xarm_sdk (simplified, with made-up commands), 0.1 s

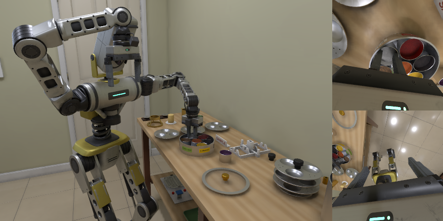R 317 -126 433, 0 0 -100, 0 -100 0, 110. L 275 360 48, 1 0 -100, 100 0 1, 29. Base. Camera 959 -643 557, -63 72 -28, 76 65 -2
right.set_servo_cartesian([317.2, -126.2, 432.5, -180.0, 0.0, 0.0])
right.set_gripper_position(850)
left.set_servo_cartesian([275.2, 360.0, 48.0, 179.7, -0.2, 90.0])
left.set_gripper_position(225)
base.move(0.0, 0.0, 0.0)

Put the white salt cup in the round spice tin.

right.set_servo_cartesian([317.6, -125.9, 432.5, -180.0, 0.0, 0.0])
left.set_servo_cartesian([275.4, 360.1, 49.9, 179.8, 0.0, 90.0])
left.set_gripper_position(188)
